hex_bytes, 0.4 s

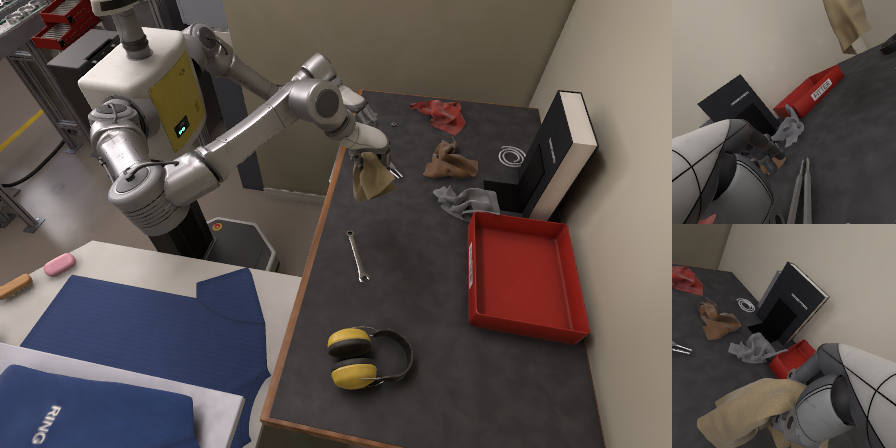R 65 618 648, 0 100 0, 99 0 15, 0, tips 19 50 132, 25 60 135, 6 58 134, -11 56 130. L 66 798 1014, 27 94 -20, -76 34 55, 94, tips 9 5 134, 23 -110 135, 5 -99 136, -13 -93 133. Base. Camera 1820, -1 78 62, 100 1 0

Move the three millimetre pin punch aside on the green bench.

800800800800800800FFF8008008008008008008008008008008008008008008008008008000008058138058008008008017E08068087AC7F8800800800
